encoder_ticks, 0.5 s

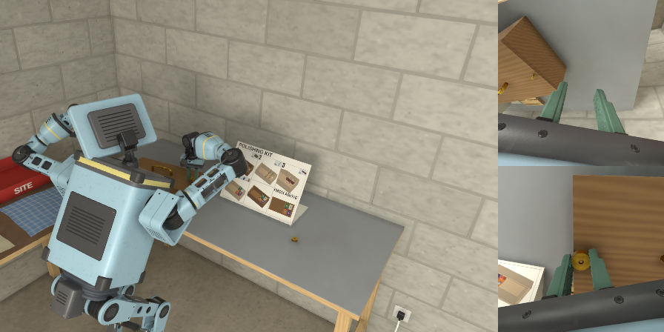R joints 151 26 -102 106 114 -85 55, 457 -81 136, 1 0 -100, -36 93 0, 24. L joints 141 97 -69 121 111 -94 -1, 377 432 220, 42 -26 -87, 52 85 0, 39. Torso joints 332. Base. Camera -913 -1090 1137, 78 40 -48, 48 -87 6
3762,2347,893,3250,3350,1084,2669,24,3647,3153,1261,3428,3315,974,2035,39,332,0,0,2048

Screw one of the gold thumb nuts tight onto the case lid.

3795,2337,848,3248,3376,1117,3273,0,3647,3153,1261,3428,3315,974,2034,39,332,0,0,2048
